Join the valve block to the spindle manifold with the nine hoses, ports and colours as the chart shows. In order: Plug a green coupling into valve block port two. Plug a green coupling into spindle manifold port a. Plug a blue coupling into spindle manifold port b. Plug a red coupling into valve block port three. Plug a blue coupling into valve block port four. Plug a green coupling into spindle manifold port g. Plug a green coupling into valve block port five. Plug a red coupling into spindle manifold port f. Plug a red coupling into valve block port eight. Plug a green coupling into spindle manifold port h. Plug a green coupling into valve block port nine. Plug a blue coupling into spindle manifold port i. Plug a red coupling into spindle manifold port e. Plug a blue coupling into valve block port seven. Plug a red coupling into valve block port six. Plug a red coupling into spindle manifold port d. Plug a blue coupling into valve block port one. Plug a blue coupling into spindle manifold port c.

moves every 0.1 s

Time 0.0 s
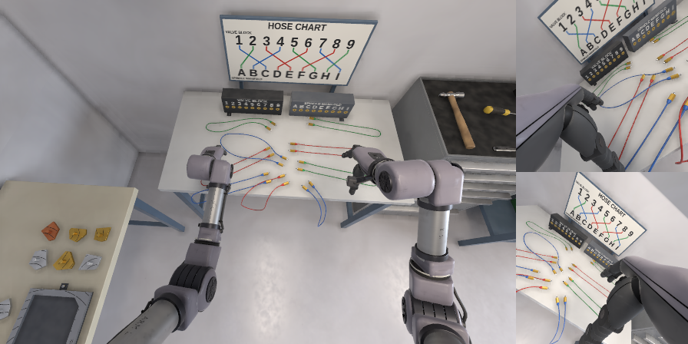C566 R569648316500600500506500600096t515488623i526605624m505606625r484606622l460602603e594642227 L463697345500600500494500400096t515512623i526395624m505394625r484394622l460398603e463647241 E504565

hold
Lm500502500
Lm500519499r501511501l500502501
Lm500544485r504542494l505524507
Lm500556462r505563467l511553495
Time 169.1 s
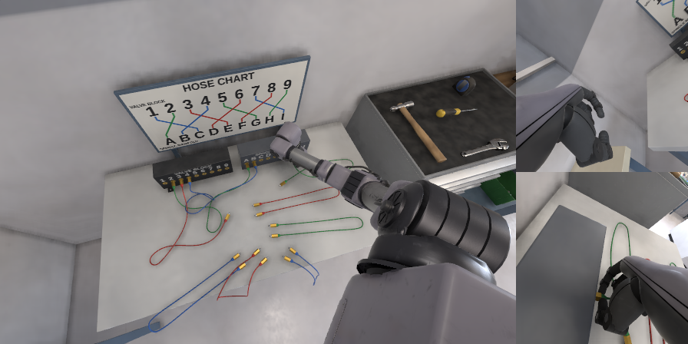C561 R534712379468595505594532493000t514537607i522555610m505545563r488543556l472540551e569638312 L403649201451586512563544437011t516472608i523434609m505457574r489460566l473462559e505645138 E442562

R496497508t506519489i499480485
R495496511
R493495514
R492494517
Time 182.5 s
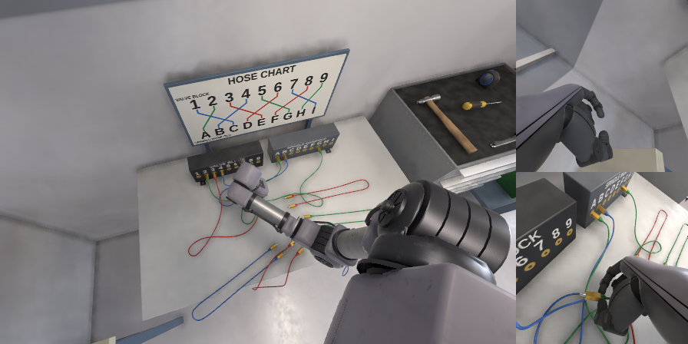C562 R489709337455589495584544531000t515535608i522555610m505545563r488543556l472540551e548654275 L406651199451586512564545437011t516472608i523434609m505457574r489460566l473462559e508647136 E442562

hold
hold
R495500496499504499500
R490500491497509499500
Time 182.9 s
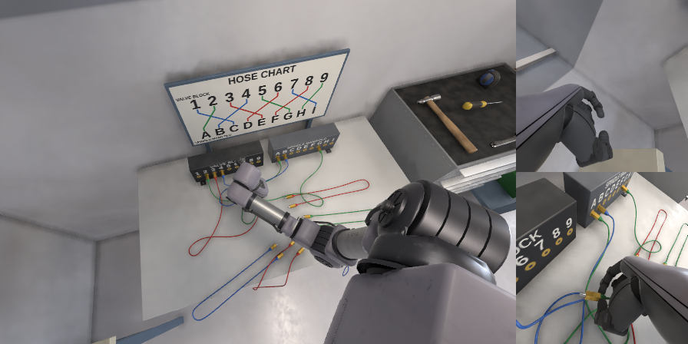C562 R489709337455589495584544531000t515535608i522555610m505545563r488543556l472540551e547654274 L406651199451586512564545437011t516472608i523434609m505457574r489460566l473462559e508647136 E442562

R482499485495515498500
R477500483493520497500
R474500486493520497500
R476502492494518498500
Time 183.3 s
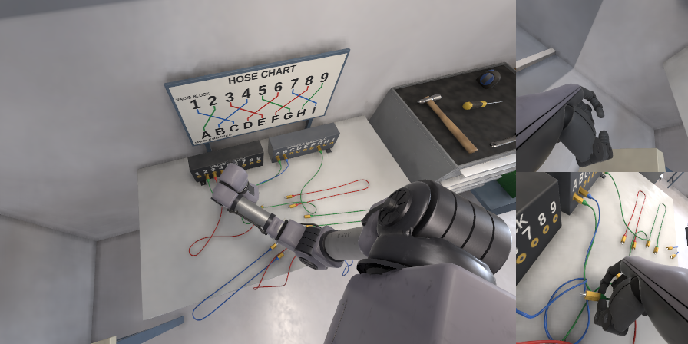C563 R482710330457590499590543504000t515535608i522555610m505545563r488543556l472540551e537653272 L407651198451586512563545437011t516472608i523434609m505457574r489460566l473462559e509647135 E442562

R484503502496512498500t503506498
R490503509498506499500
R495502511
R498502507
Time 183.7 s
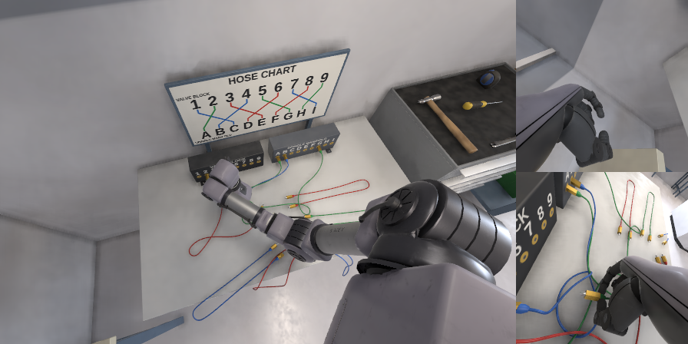C562 R475710333459591500591541493000t515535608i522555610m505545563r488543556l472540551e529651278 L406651199451586512564545437011t516472608i523434609m505457574r489460566l473462559e508647136 E442562

R500502503
hold
hold
hold
hold
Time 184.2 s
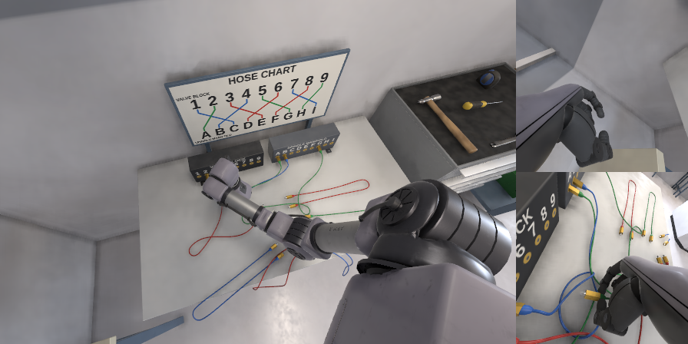C562 R475711334459591500591541493000t515535608i522555610m505545563r488543556l472540551e529651279 L406651199451586512564545437011t516472608i523434609m505457574r489460566l473462559e508647136 E442562

R499501504
R497502508
R495504515
R494505520
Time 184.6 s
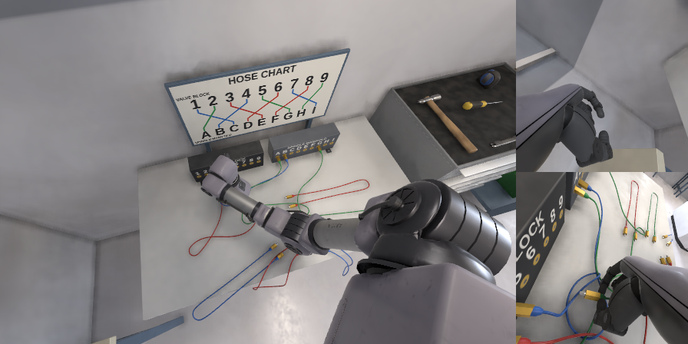C563 R476712336459591500591541492000t515535608i522555610m505545563r488543556l472540551e529650280 L407651198451586512563545437011t516472608i523434609m505457574r489460566l473462559e509647135 E442562

R493506525501499500500
R493505526t502508497i499492495
R493504523t502509496i499491494
R495502518t503511495i499490493
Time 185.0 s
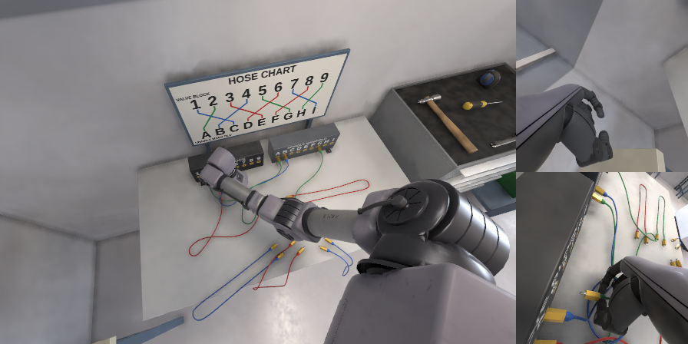C562 R470714348459591500591541494000t515535608i522555610m505545563r488543556l472540551e522646290 L406651199451586512564545437011t516472608i523434609m505457574r489460566l473462559e508647136 E442562

R497501512t503512494i499489492
R498500508t503510495i499490493
Rt503506498i500494497
hold
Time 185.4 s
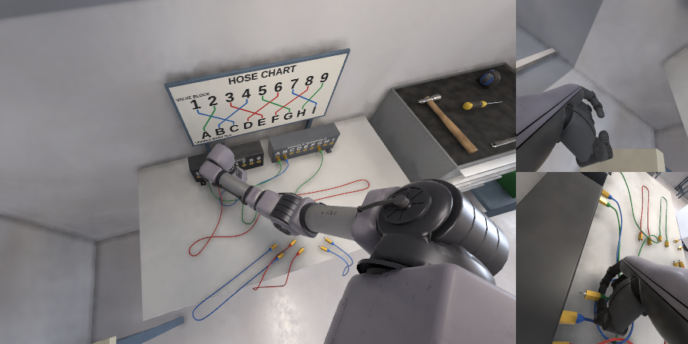C562 R469714351458591500591541494000t516535608i522555610m505545563r488543556l472540551e520644293 L406651199451586512564545437011t516472608i523434609m505457574r489460566l473462559e508647136 E442562

hold
hold
R498500502
R498500505500499500500
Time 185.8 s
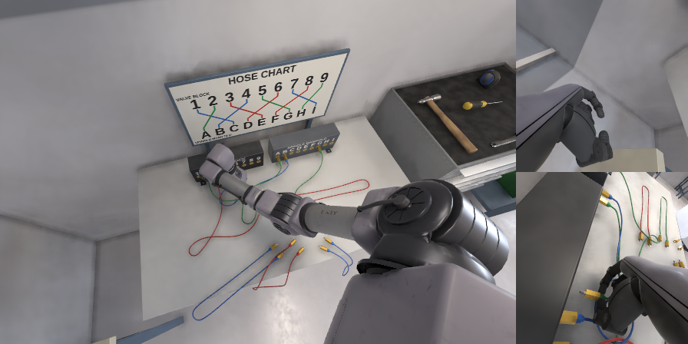C562 R469714351459591500591541494000t516535608i522555610m505545563r488543556l472540551e520644293 L406651199451586512564545437011t516472608i523434609m505457574r489460566l473462559e508647136 E442562

R497500508
R497499509501499500500
R497499509
R497499509
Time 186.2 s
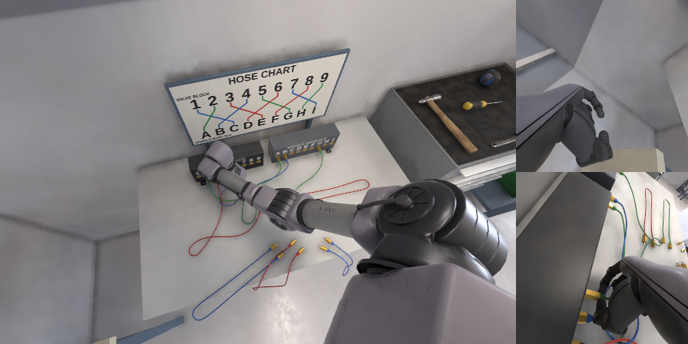C562 R468714355459591500591541496000t516535608i522555610m505545563r488543556l472540551e518642296 L406651199451586512564545437011t516472608i523434609m505457574r489460566l473462559e508647136 E442562

R497499509
R497498509
R497497508t502507497i500493496
R497497509t502508496i499491494
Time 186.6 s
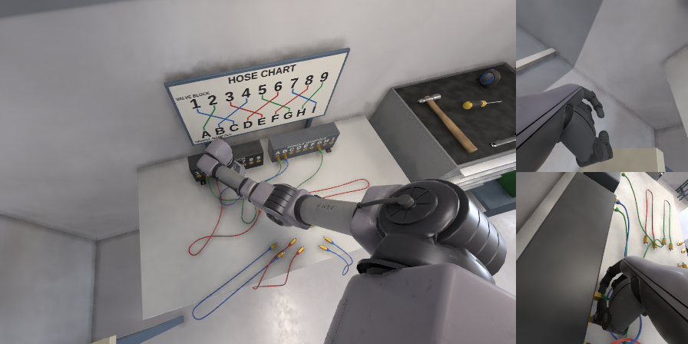C563 R470714355459591500591541495000t515535608i522555610m505545563r488543556l472540551e518640297 L407651198451586512563544437011t516472608i523434609m505457574r489460566l473462559e509647135 E442562

Rt503509496i499490494
Rt503510495i499489493
R497496506501500501500t504512494i499488492
Rt504513494i499486491
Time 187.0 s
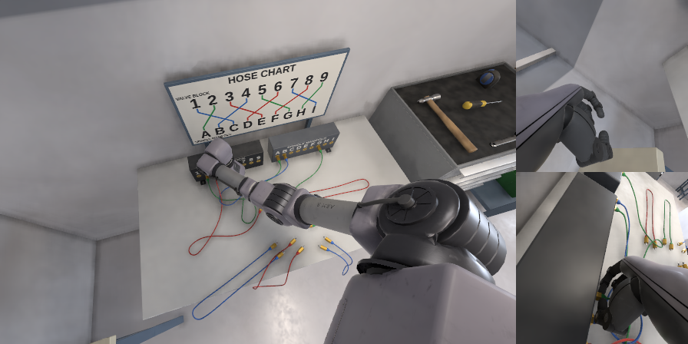C563 R469714356459591500591541494000t515536607i522555609m505545563r488543556l472540551e517639297 L407651198451587512563544437011t516472608i523434609m505457574r489460566l473462559e509647135 E442562

Rt504512494
Rt505514492i499484489
R497496507t505518490i499481486
R496496509
R495495512t505518490
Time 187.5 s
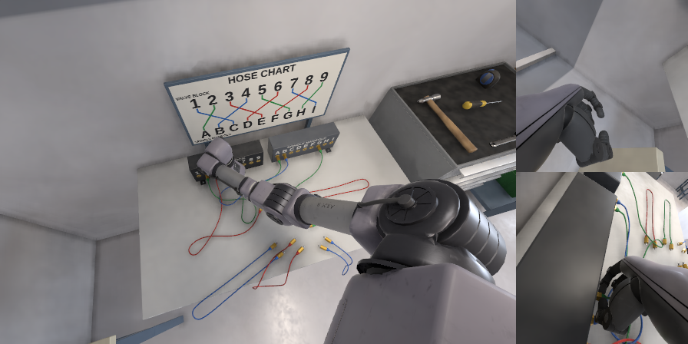C563 R470715356459591500591541494000t514537607i522555609m505545563r488543556l472540551e517639298 L407651198451587512563544437011t516472608i523434609m505457574r489460566l473462559e509647135 E442562

R493494515
R492493518
R491492519
R492492518
